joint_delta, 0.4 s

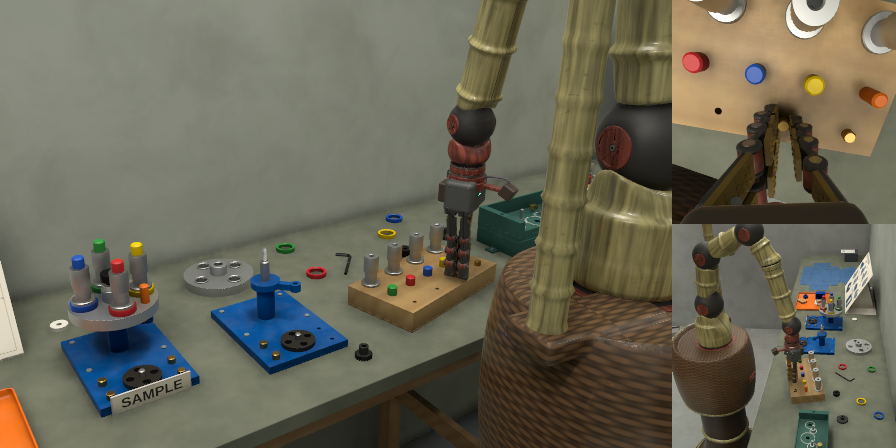R joints 1 7 44 113 1 16 -38, 412 -6 62, 0 0 -100, 58 -82 -1, 10. Torso joints 268. Base. Camera -548 717 618, 84 -40 -37, -43 -90 1

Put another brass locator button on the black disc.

R500489494506499511501490
